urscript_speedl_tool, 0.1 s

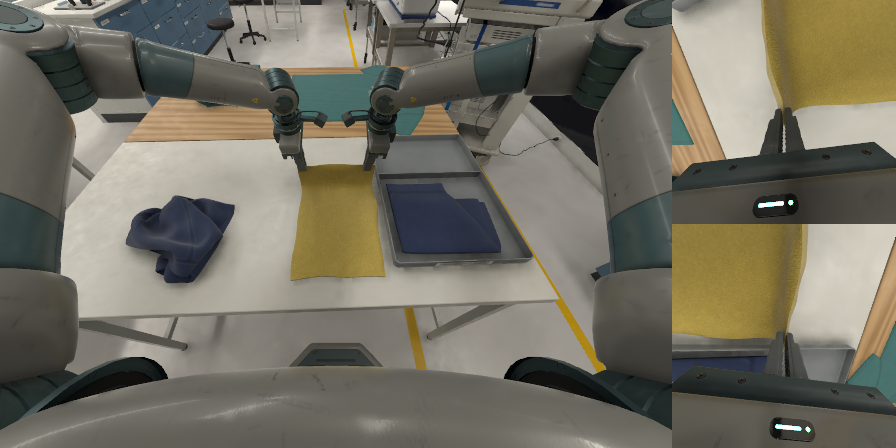R 101 478 567, -5 97 25, 0 -25 97, 5. L -108 479 566, 5 97 24, 0 24 -97, 5. Base. Head 0 54. Camera 1384, 0 82 58, 100 0 0

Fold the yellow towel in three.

speedl(in_tool([-0.011, -0.098, -0.054, -0.33, 0.01, -0.04]), a=5) # right
rq_move(242) # right
speedl(in_tool([0.009, 0.091, -0.051, 0.33, -0.08, 0.03]), a=5) # left
rq_move(241) # left
set_base([0.000, 0.000, 0.00])
set_head([0.00, 0.00])
